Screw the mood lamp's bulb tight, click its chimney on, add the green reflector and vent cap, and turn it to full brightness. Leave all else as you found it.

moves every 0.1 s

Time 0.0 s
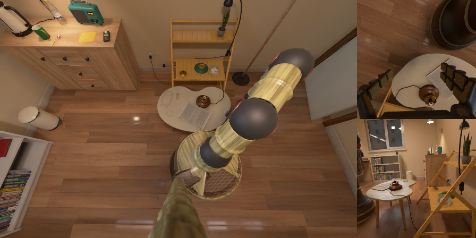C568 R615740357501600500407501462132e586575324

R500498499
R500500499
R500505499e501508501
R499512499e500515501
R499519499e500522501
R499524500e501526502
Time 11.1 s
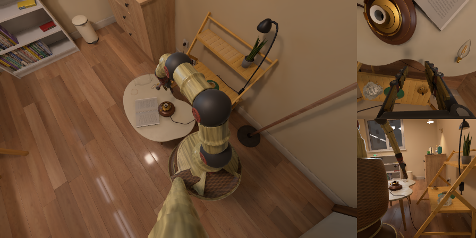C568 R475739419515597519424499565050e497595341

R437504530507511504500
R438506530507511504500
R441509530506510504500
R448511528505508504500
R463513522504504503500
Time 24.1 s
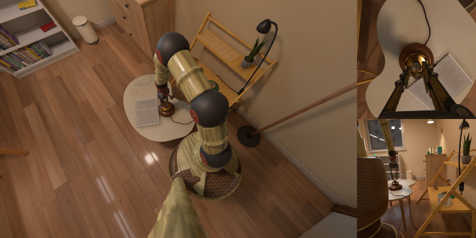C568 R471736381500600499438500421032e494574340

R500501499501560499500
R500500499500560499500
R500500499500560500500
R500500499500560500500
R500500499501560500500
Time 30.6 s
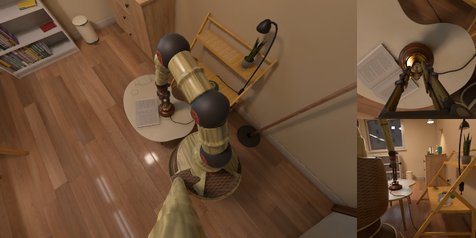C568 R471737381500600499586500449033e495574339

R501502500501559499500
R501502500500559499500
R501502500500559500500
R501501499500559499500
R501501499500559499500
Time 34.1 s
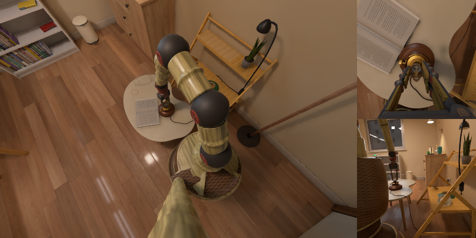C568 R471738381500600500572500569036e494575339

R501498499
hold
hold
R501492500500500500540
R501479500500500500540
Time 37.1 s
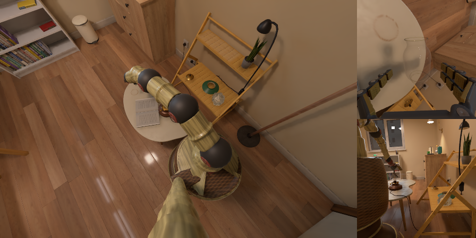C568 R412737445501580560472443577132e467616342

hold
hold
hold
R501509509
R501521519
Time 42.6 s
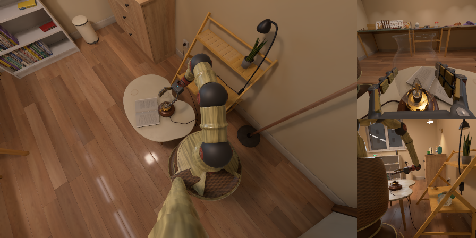C568 R470722379427520435434500575109e526619369

R499499500
hold
hold
hold
hold
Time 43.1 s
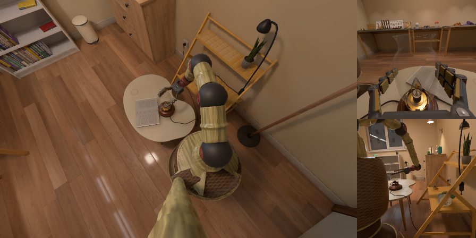C568 R470722379427520435434500575109e526619369

hold
hold
R500503497
R500508494501500500500
R500511495
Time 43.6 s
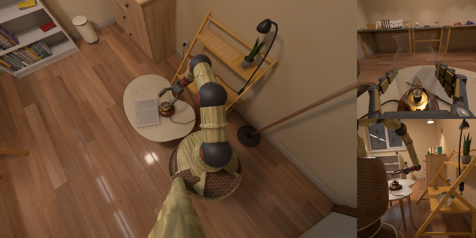C568 R470724378427520435433500575109e526620369

R500511498
R500511500
R500511499
R500508499
R500506498
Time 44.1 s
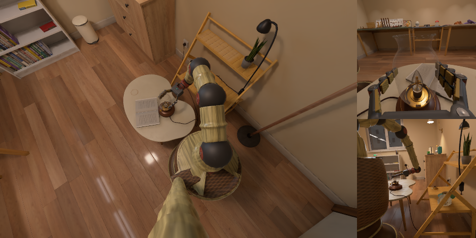C568 R470729378427520435433500575109e525625369

R500508498
R500509498
R500509498
hold
R501503498
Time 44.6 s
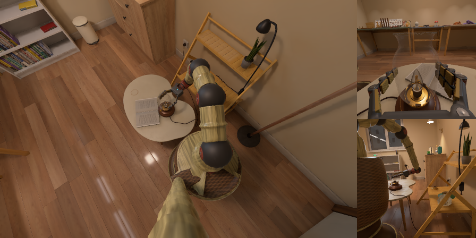C568 R469730379426520436434499575109e525627370

R501497498
R501492498
R501488498
R500488499
hold
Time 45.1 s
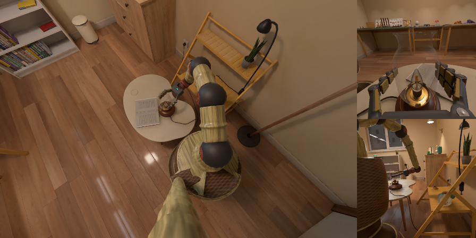C568 R470728378427521435434500575108e526623369

hold
hold
hold
hold
hold
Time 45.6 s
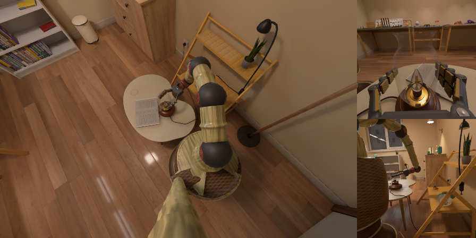C568 R470728378427521435433500575108e526623369

hold
R500501499
R500505499500500500515
R500504499
hold
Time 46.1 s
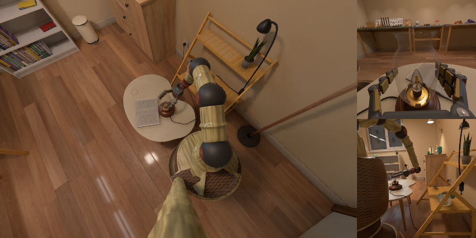C568 R470730378427521435433500575109e526625369

hold
hold
hold
R502499501
R511496508
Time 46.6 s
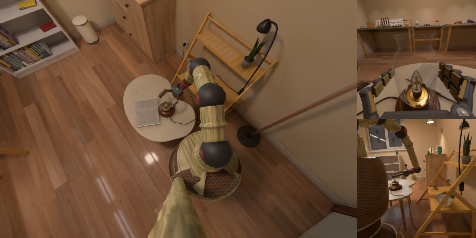C568 R470730378427521435433500575124e526625369

R522493518500501500500
R533491528499504498500
R541492534498509495484
R549499535497515491500
R554507536497520488500
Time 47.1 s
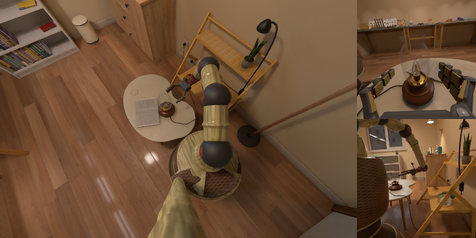C568 R487727392421524443443506582124e539625371

R557513534496524485500
R558516534496527483500
R559517533495529482500
R559518533495530481500
R559519533495531480500
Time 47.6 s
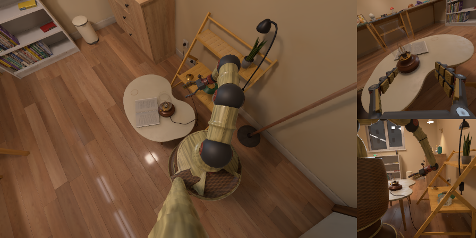C568 R516736410412544481491524597108e562618366

R559519533495532480500
R560520533494532479500
R560520533494532479500
R559520534495532479500
R559521534495532479500
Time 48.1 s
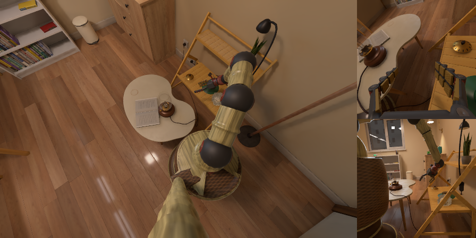C568 R547747427433571519552527581108e573609361

R558522535495531480500
R557523535495530481500
R556525536495528482500
R554524537495526482500
R550525538496523484500
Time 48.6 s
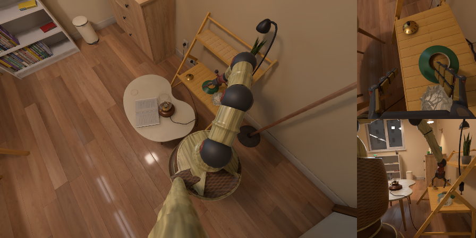C568 R577760445472589535590512543108e574613363

R543524536497519486500
R532520529499512491500
R520513521500506495500
R510505511
hold
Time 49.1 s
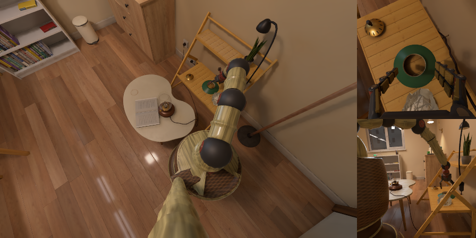C568 R592769458490593536597501525108e574626368

R499498500
hold
hold
hold
R499498499
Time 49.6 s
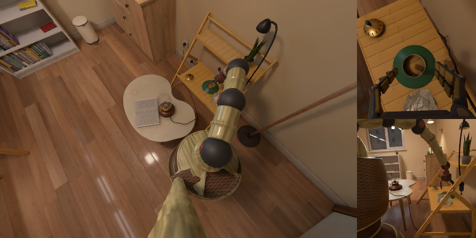C568 R592769458490593536597500525108e574626368

R498498499
hold
hold
R500497499
hold
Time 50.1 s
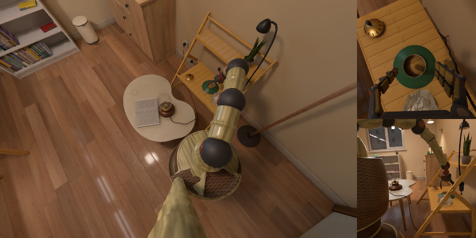C568 R591769458490593536597500525108e573626368

hold
hold
hold
hold
hold
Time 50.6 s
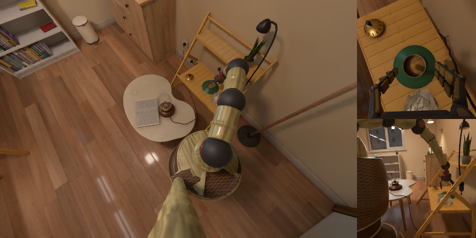C568 R591769458490593536597500525107e573626368

hold
hold
hold
R496511500
R492524502500499499472
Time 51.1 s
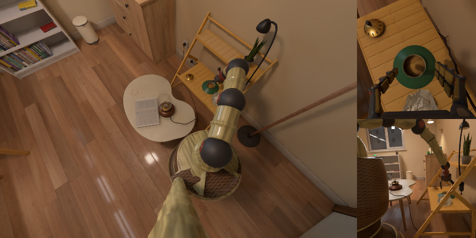C568 R591770459490593537597500525108e573627369

R491531503
R494523507
R497511504
hold
R500497499
